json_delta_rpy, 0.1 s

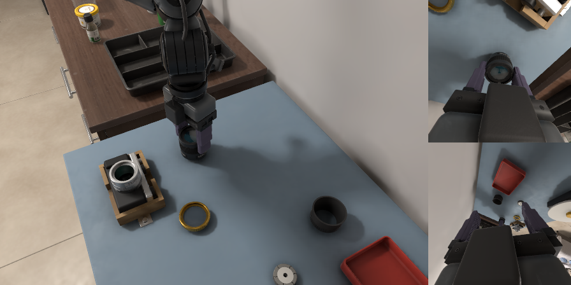R 530 -172 217, 7 53 -85, -78 -50 -37, 94. L 369 308 48, 0 0 -100, -31 95 0, 58. Base. Camera 212 -117 552, 28 59 -76, 89 -45 -1

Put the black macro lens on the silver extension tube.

{"left": {"grip": 0.19}}
